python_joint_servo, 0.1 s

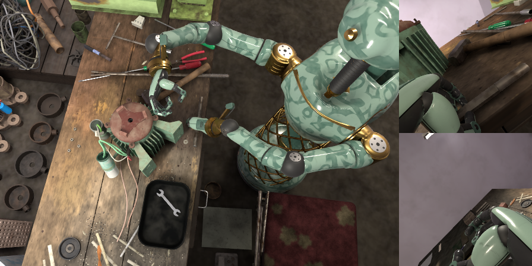R joints 101 62 108 66 -25 -66 36, 453 -204 324, -17 98 0, 98 17 -10, 17, tips 14 19 91, 15 60 92, 6 37 62. L joints 95 -21 71 63 81 34 -125, 369 -236 -2, -13 -24 -96, -70 71 -8, 3, tips 15 -26 89, 15 -47 92, 5 -37 56. Torso joints 541. Camera 594 68 1023, -19 -25 -95, -79 61 0
right.servo_j([1.766, 1.079, 1.878, 1.143, -0.434, -1.147, 0.632])
right.gripper.move(0.017)
right.move_thumb(0.014, 0.019, 0.091)
right.move_index(0.015, 0.060, 0.092)
right.move_middle(0.006, 0.037, 0.062)
left.servo_j([1.666, -0.365, 1.241, 1.100, 1.413, 0.591, -2.177])
left.gripper.move(0.003)
left.move_thumb(0.015, -0.026, 0.089)
left.move_index(0.015, -0.047, 0.092)
left.move_middle(0.005, -0.037, 0.056)
torso.move(0.541)

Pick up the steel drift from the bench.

left.servo_j([1.673, -0.363, 1.245, 1.106, 1.416, 0.595, -2.175])
left.gripper.move(0.000)
left.move_thumb(0.015, -0.033, 0.088)
left.move_index(0.016, -0.040, 0.087)
left.move_middle(0.005, -0.037, 0.054)
